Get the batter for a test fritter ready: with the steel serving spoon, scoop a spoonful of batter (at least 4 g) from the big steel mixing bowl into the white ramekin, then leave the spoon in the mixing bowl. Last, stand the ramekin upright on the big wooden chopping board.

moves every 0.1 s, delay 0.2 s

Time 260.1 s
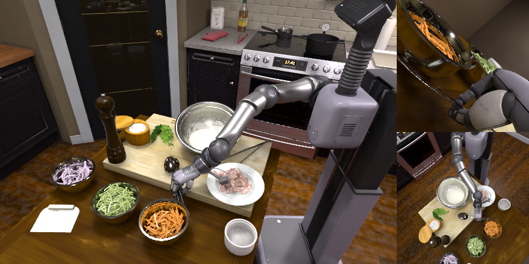C536 R488667394474595485410470467000t513534604i514545605m505536557r492535551e564614467

R505487500502499499500m500500502r500499502
R504488502502499498500t500498500i500502501
R503491504503499498500t500499500i500500501
R503494507504498497500t500498499i500501500m500500501r500500501
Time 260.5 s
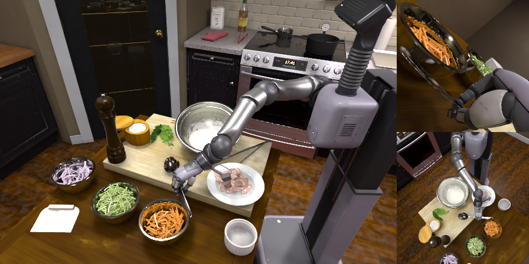C536 R490663394475596487410472466000t513533605i514546605m505536559r492535552e564611468

R503497509505498497500t500499500
R502499511505498496500t500501500i500499500
R502500512505498496500t500499500i499501500m500500501
R502500512505498496500t500502500i500499500
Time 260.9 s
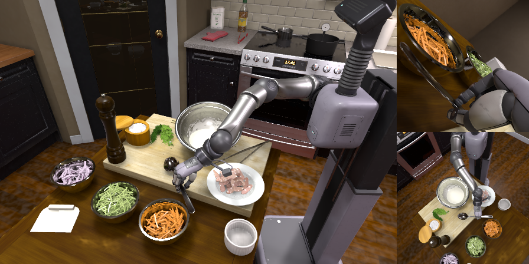C536 R490661396478597491410476463000t513531604i514547605m505536560r492534554e564609470

R502500511505498497500
R502500509504499497500
R501500507503499498500
R501500504t500500499i499500500r500500501
